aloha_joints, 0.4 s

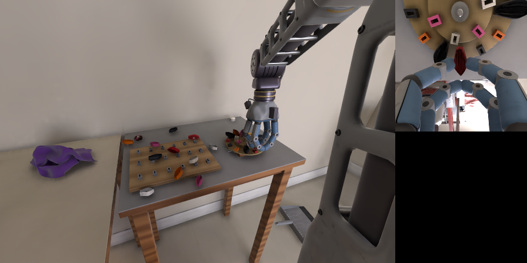R joints 24 7 110 -3 71 67, 681 -180 55, -15 1 -99, 0 -100 -1, 12, tips 19 -15 146, 18 14 146, -18 5 143, -18 -5 143. Torso joints 125. Base. Head -19 28. Camera 327 160 344, 83 -29 -47, -33 -94 0
[0.418, 0.129, 1.917, -0.060, 1.238, 1.176, 0.10, 0.019, -0.015, 0.146, 0.018, 0.014, 0.146, -0.018, 0.005, 0.143, -0.018, -0.005, 0.143, 0.125, 0.000, 0.000, 0.000, -0.334, 0.489]

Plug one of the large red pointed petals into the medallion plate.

[0.421, 0.140, 1.919, -0.061, 1.234, 1.174, 0.00, 0.019, 0.009, 0.134, 0.018, -0.020, 0.127, -0.018, -0.019, 0.128, -0.018, 0.019, 0.128, 0.125, 0.000, 0.000, 0.000, -0.334, 0.489]
